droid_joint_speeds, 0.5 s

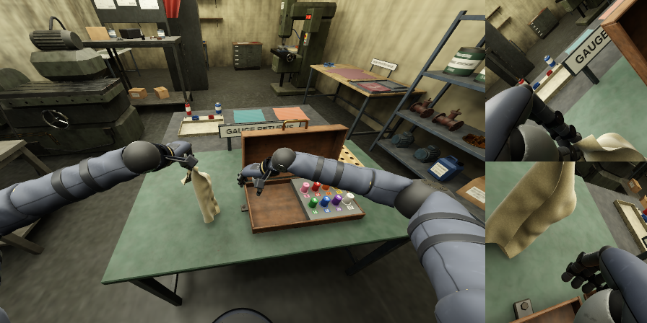R joints 72 34 -84 100 66 -53 15, 540 -28 173, 0 0 -100, 60 80 0, 62, tips 15 8 125, 21 85 125, 4 85 125, -13 85 121, -27 88 109. L joints 70 57 -69 124 38 -70 61, 557 188 287, 27 -4 -96, -95 14 -27, 0, tips 14 -36 125, 23 -49 125, 6 -51 126, -10 -43 56, -22 -42 51. Torso joints 824. Base. Head 0 42. Camera 134 0 682, 74 0 -67, 0 -100 0

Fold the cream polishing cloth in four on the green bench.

[0.00, 0.00, 0.00, 0.00, 0.00, 0.00, 0.00, 0.36, 0.000, 0.000, 0.000, 0.000, 0.000, 0.000, 0.000, 0.000, 0.000, 0.000, 0.000, 0.000, 0.000, 0.000, 0.000, 0.31, 0.09, 0.22, 0.17, 0.17, -0.18, 0.00, 1.00, 0.000, 0.000, 0.000, 0.000, 0.000, 0.000, 0.000, 0.000, 0.000, 0.000, 0.000, 0.000, 0.000, 0.000, 0.000, 0.001, 0.000, 0.000, 0.000, 0.00, 0.00]
